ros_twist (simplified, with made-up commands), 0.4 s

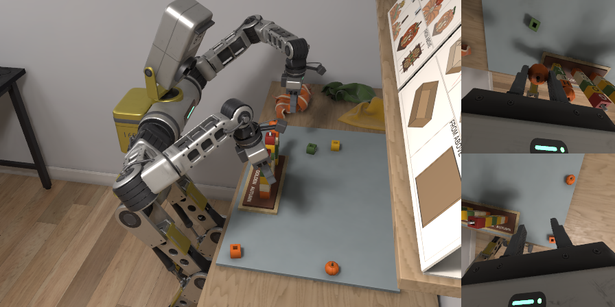R 409 -276 275, 34 16 -93, 42 -91 0, 47. L 428 170 222, 0 0 -100, 0 -100 0, 36. Base. Camera 549 -1208 1027, -20 78 -59, 97 22 -4

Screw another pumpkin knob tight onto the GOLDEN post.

right_twist: {linear: {x: 0.000, y: 0.000, z: 0.000}, angular: {x: 0.00, y: 0.00, z: 0.00}}
right_gripper: {position: 0.047}
left_twist: {linear: {x: -0.058, y: -0.188, z: 0.096}, angular: {x: 0.00, y: 0.00, z: 0.00}}
left_gripper: {position: 0.026}
cmd_vel: {linear: {x: 0.000, y: 0.000}, angular: {z: 0.000}}
